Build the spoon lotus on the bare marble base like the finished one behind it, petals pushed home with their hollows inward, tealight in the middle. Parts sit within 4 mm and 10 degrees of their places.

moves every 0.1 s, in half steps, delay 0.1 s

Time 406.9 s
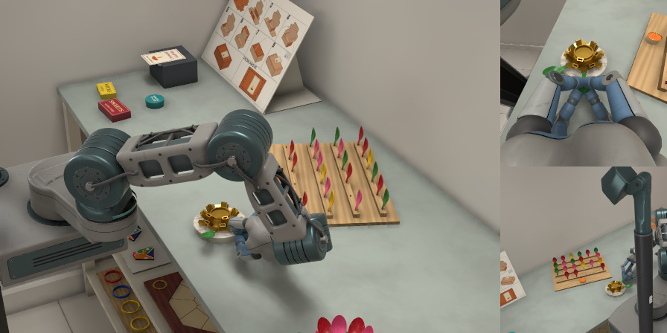C532 R502761602451552570578562510005t500489655i511500655m500513656r487500655e501674546

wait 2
Rt500506497i490500494m500488493r511500494
Rt500500499i497500498m500495497r504500498
R499500502t500494502i505500502m500503501r496500502
Rt500492502i508500503m500506502r493500503
Rt500492503i509500503m500506502r493500503
Ri507500502m500505501
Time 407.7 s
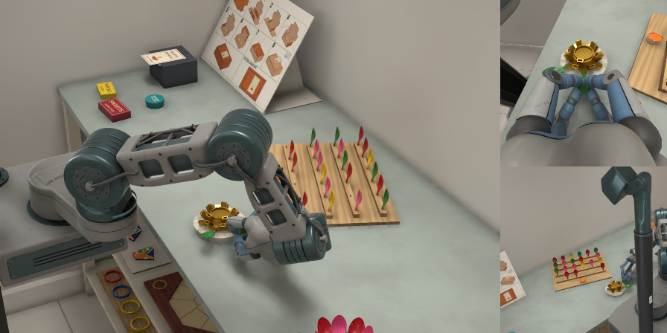C532 R502761602451552570578562510018t500481657i517500657m500518657r482500657e501674547

R501500498t500499500i503500500m500502500r498500500
hold
Ri499500499
R501498498i499500500r501500500
R503496497
R506494493
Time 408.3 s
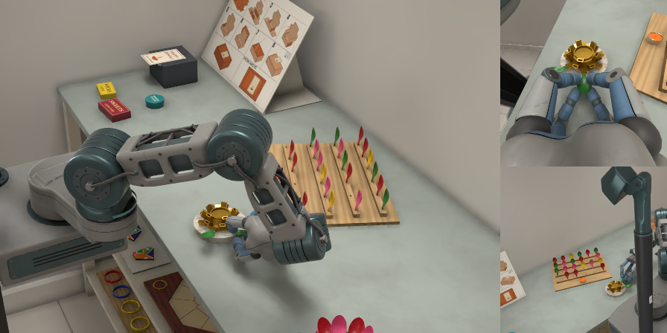C532 R502761602451552570578562509020t500480657i520500657m500520657r480500657e501674546

R510490486
R515484477
R525470480499498498500t500496500i504500500m500504500r496500500
R537450494498498493500
R550442527497494482500
